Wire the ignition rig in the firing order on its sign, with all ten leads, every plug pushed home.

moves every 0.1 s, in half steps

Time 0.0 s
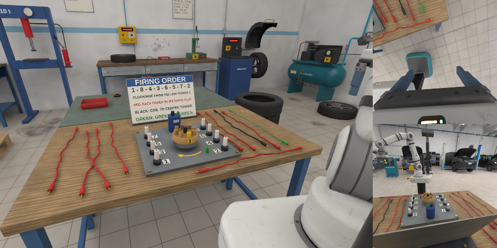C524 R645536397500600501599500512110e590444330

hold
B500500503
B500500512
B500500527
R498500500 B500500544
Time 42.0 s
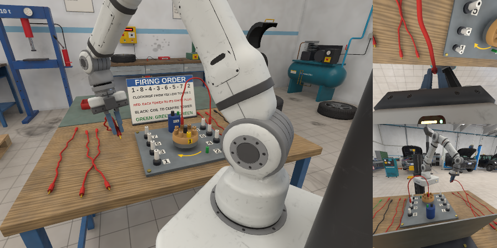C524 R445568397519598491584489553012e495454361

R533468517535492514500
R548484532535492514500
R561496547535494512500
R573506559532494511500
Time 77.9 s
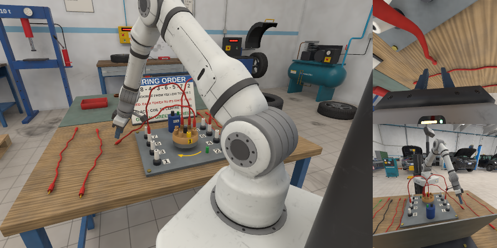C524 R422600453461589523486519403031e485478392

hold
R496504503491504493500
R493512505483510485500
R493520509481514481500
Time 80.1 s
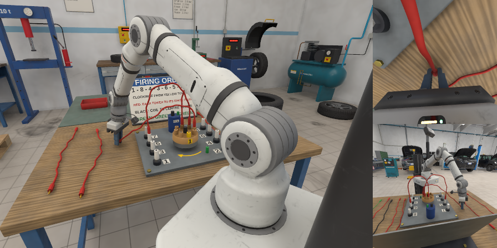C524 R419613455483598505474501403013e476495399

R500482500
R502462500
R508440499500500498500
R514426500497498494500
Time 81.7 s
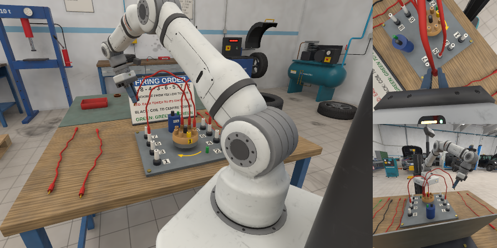C524 R447563459537593492479500402013e484482395

R521566531494496465500
R519566531494496465500
R521568529494496466500
R522572525495496468500
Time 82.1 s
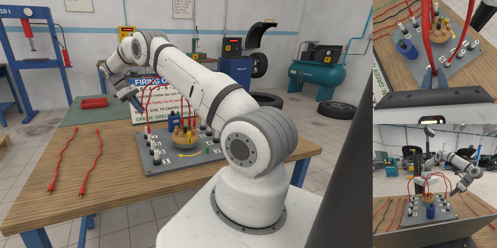C524 R451577466559580488481500402013e475504404

R521564515498496478500
R515552504500498490500
R510532498
R506518499
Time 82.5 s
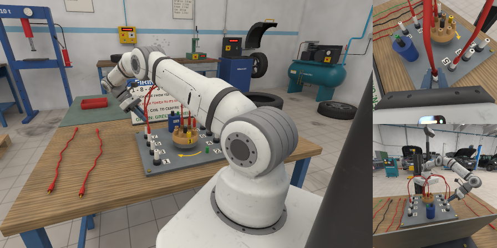C524 R454587467565575489482501402013e473514406

hold
hold
hold
R500500500
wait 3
R500508500
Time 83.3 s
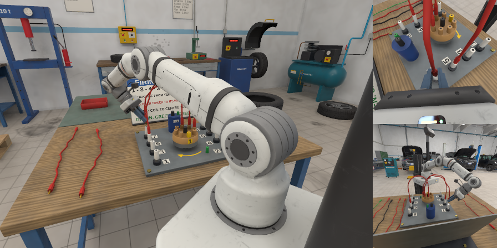C524 R454588467565575489482501402013e473515406

R498516500498498500500
R498522500
R500520500
R502512500
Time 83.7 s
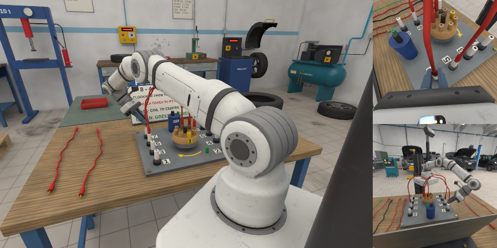C524 R454592467565575489483500401013e472517407

hold
hold
R500512500
R500520500
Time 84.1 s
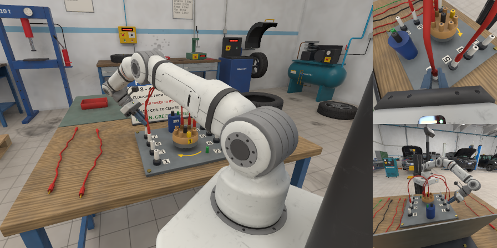C524 R454593467565575489483500401013e472518407

R500526500501500504500
R500530500501500508500
R500526500500500502500
R498524500497500496500
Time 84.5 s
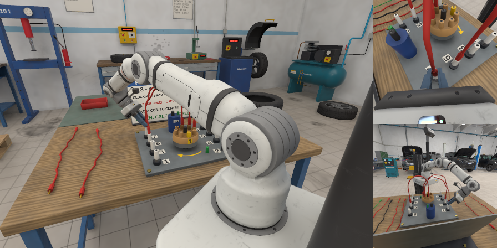C524 R454594467565576489483501401013e472519407

hold
R500522500500500502500
R500510500501500504500
R500500500
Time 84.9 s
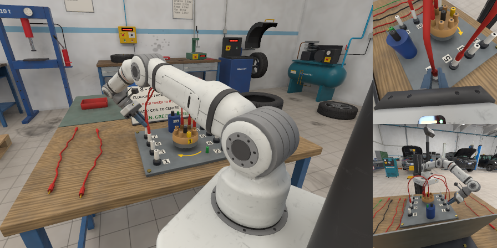C524 R454594467565575489483500401013e472520407

R500496500
hold
hold
R500496500500500500510
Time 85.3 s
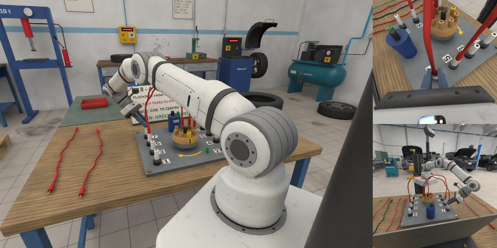C524 R454594467565575489483500401013e472518407

R500496500500500500509
hold
hold
R494494501
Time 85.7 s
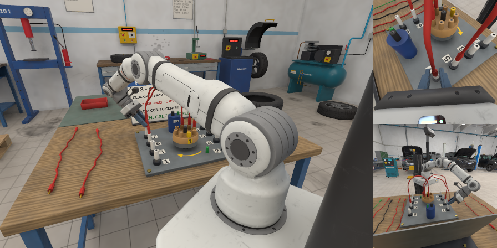C524 R454594467565575489483500401022e472518407

R484480503
R467466497496496503500
R451458488491490508500
R441460477488484512500
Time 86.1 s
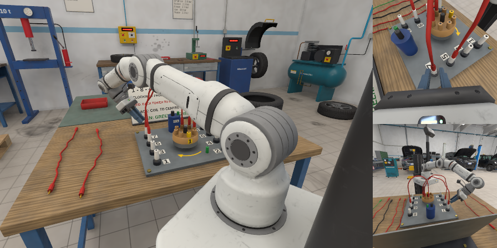C524 R447587467563577489486497401022e470520406

R442470467482480515500
R445480461479476518500
R448488456479476520500
R454492455479476520510
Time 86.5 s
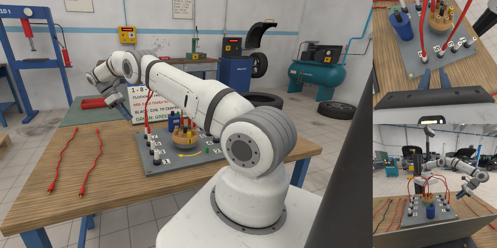C524 R435583459555583487504482402022e467516401

R457494452479476518500
R462500454479476518500
R464502453479476520500
R470504454479478520500
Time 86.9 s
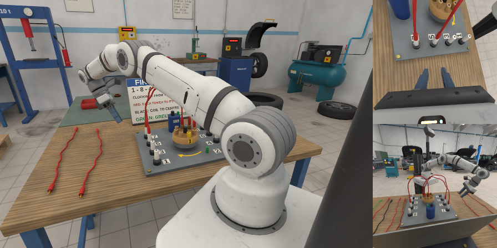C524 R426582449546587484525469408032e466509397

R477508457477478518500
R481512459475478518500
R485516460475478518500
R489518461477478518500
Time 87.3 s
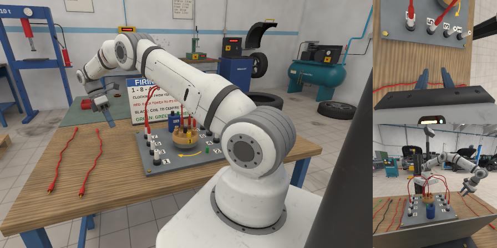C524 R422585440537589475544459420032e466505395

R492518463477478518500
R491518461475480518500
R491516459475480518500
R489514457477478518500
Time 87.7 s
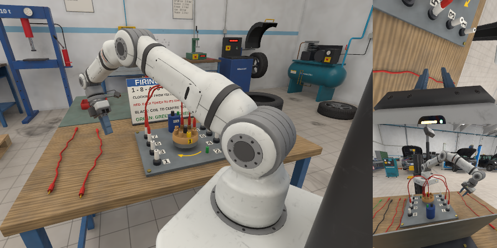C524 R420589431530588464562453437032e467503395

R486512454477476520500
R486512452477478520500
R488510453477478520500
R488510453479478520500
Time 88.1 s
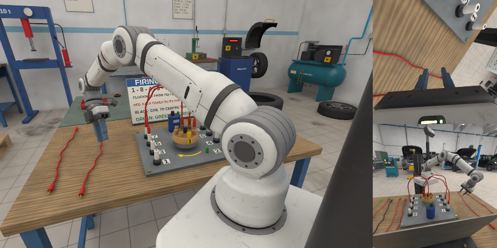C524 R417591421524586455578455457032e466501393

R488510451479478520500
R489512449477478520500
R491512449477478520500
R494514450477478520500
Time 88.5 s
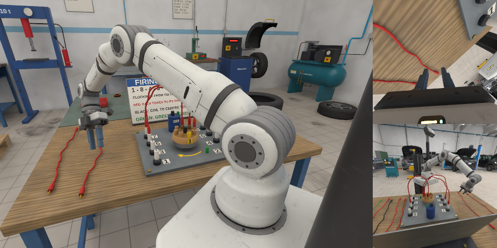C524 R415594411520581445590462477032e465501391

R494512450477478522500
R494512450477478522500
R496512452479480520500
R496510452479480520500
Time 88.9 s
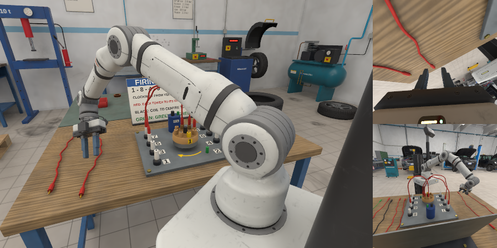C524 R413597400518574435597475498032e464502390

R496508452477478520500
R496508450477478520500
R496510450479478522500
R498512452481480519500
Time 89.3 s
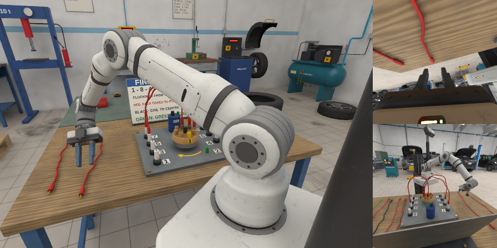C524 R412599390518566427598491517032e461504388

R501514459484484515500
R501514471490490510500
R501512484
R500508490
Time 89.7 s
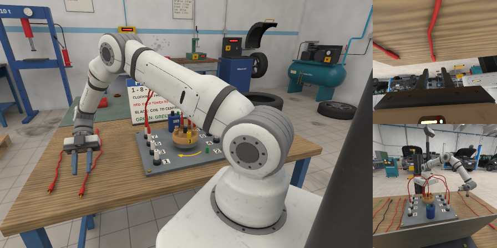C524 R412602383519562424597501525032e459506387

hold
hold
hold
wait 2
R505524483500496500500
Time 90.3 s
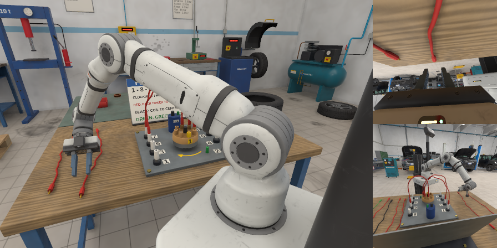C524 R412603383519562424597501525032e459506387

R508548464500492500500
R508552462
R507538472
R507524483
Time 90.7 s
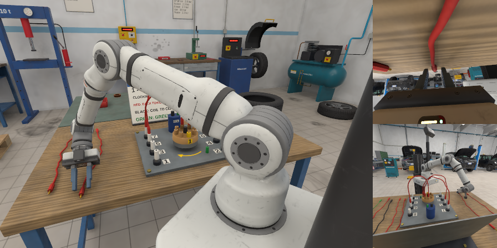C524 R414612376522562424596500528032e456510385

R504514489
R503508493
R502502498
hold
R502500498500500500468
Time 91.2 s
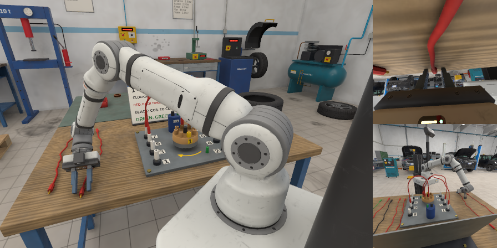C524 R414614375522562424596501528032e455510384

hold
hold
R500500500
hold
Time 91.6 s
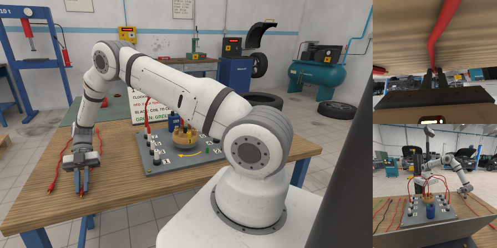C524 R414614374522562424596501528013e455510384

hold
hold
hold
R500484500
R500464502500500502500
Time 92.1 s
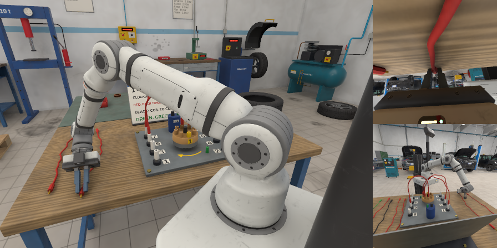C524 R414613374522562424596500528012e456509384

R505440507507502505500
R510426512512504510500
R519422517519506515500
R526426522525508518500
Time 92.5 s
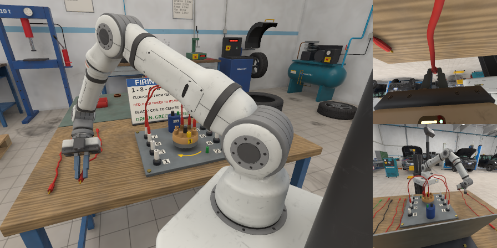C524 R417599377515569429596505526012e463493381

R530428523530508519500
R534430523530508521500
R534428521530508521500
R532424519530508519500
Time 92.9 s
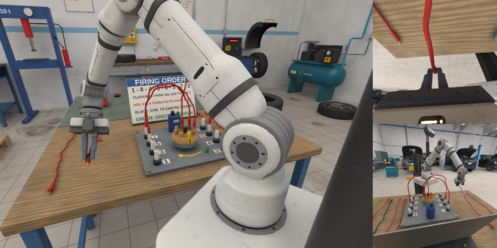C524 R423584382499584446596515521012e479470374

R532424519530508519500
R532428519530508521500
R535436527528508522500
R538448534528510520500
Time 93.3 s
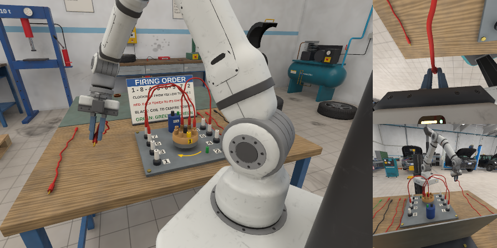C524 R430568386482592465595526520012e497454363

R545468547530510519500
R552484554530510519500
R562500565531512517500
R569514571531512513500
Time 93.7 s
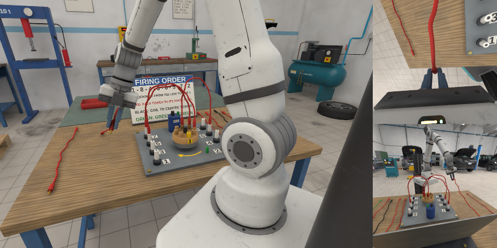C524 R441564398467594488592535519012e511448357

R571524573530512509500
R574532575530512507500
R574536577531512503500
R572534579532514497500
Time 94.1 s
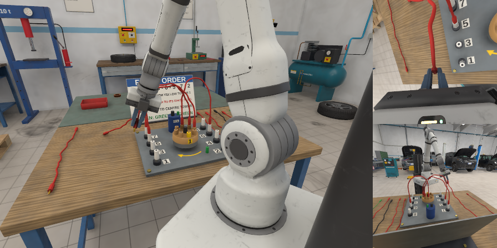C524 R457570414462592511591536519012e517447358

R568528580531516493500
R566522580533516490500
R564514580532516486500
R558506577530516485500
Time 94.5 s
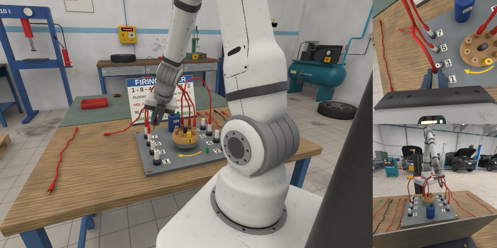C524 R472575431471589536595526515012e518448363

R554500570528516483500
R555498564525518482500
R557500559525518478500
R557502559523518478500
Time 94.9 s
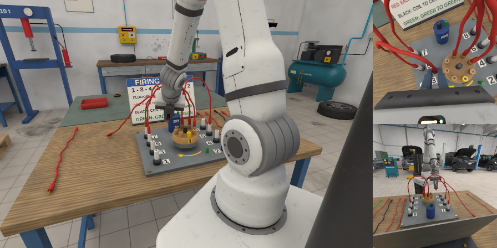C524 R484575444488583555599510507012e517449367

R545514549517514483500
R530528533510510488500
R515528518505504495500
R503520508
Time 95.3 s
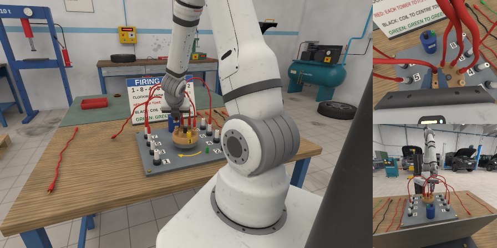C524 R491579452500578563600500500012e514453374

R500508502
R500502500500500500500
hold
hold
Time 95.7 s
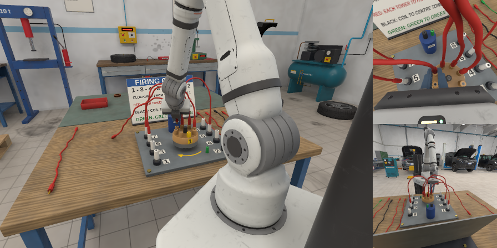C524 R491580452500578563600500500012e513454375

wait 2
R498508500
R496518501
R496524501
R498522500
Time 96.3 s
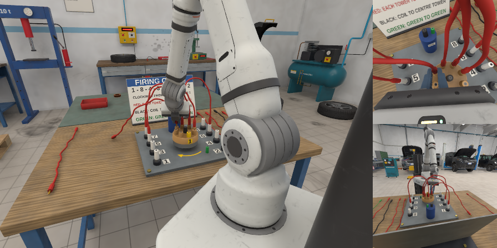C524 R491584453500578563600500500012e511455378

R500514498
hold
hold
hold
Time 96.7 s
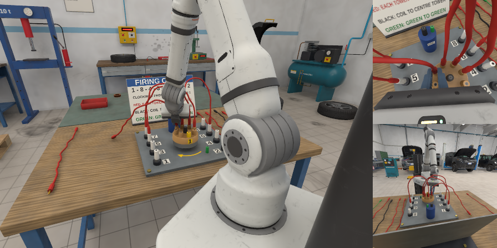C524 R491585453500578563600500500012e511456379

R498510500
R498520500
R498526500496500501500
R498532500492500501500
